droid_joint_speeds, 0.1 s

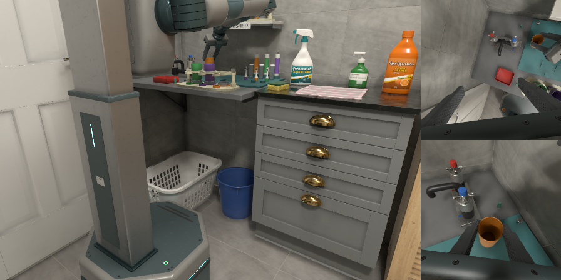R joints 100 11 -105 82 -87 35 13, 737 164 995, 34 60 -72, 87 -49 0, 55. L joints 158 28 -127 95 130 -103 70, 497 264 1334, 7 31 -95, 42 -87 -25, 128. Torso joints 665. Base. Camera -654 -836 1093, 76 55 -35, 58 -81 -1

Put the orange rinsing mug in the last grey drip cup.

[0.13, 0.44, 0.06, 0.60, 0.06, 0.07, -0.11, 0.58, 0.00, 0.00, 0.00, 0.00, 0.00, 0.00, 0.00, 0.00, 0.000, 0.000, 0.000, 0.00]
